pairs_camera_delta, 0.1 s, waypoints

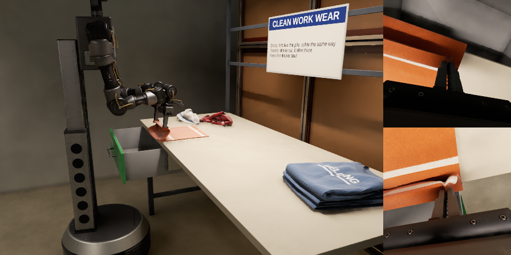R -158 -11 1818, -12 97 19, 36 22 -91, 4. L -234 -58 2012, -12 97 19, -44 -22 87, 4. Base. Camera 1340, -1 -97 -24

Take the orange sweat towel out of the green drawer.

R: position x=+33 y=+30 z=+20 rotation rx=-3.6 ry=-2.4 rz=+9.5 grip=-4 | L: position x=+32 y=+29 z=+21 rotation rx=-3.2 ry=-2.4 rz=+9.7 grip=-4 | base forward=+0 left=+0 turn_left=+0.0
